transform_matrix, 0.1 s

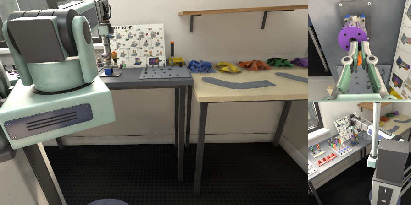R 302 532 996, 0 -1 -100, 48 88 -1, 5. Base. Camera 68 -543 1161, 39 81 -44, 89 -45 -5
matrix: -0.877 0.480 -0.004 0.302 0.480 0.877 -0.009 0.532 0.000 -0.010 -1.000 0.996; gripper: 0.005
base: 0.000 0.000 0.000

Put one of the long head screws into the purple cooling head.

matrix: -0.877 0.480 -0.005 0.302 0.480 0.877 -0.008 0.532 0.000 -0.009 -1.000 0.995; gripper: 0.000
